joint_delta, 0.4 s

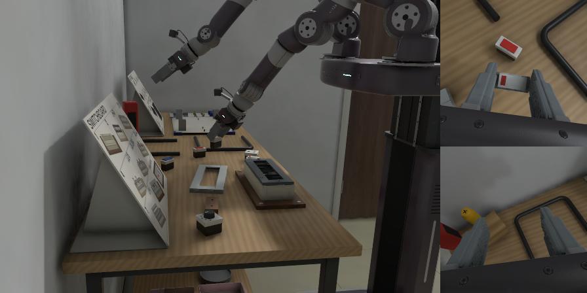R joints 8 30 46 65 25 -12 161, 667 -295 287, 75 -19 -63, -26 -97 -1, 68. L joints -46 55 66 19 132 1 46, 473 -237 92, 44 -46 -77, -73 -68 -1, 44. Torso joints 829. Base. Camera 663 1102 398, -15 -96 -25, -99 15 2

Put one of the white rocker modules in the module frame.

R500500500499499500501500 L606229576811359673443489 B500500500
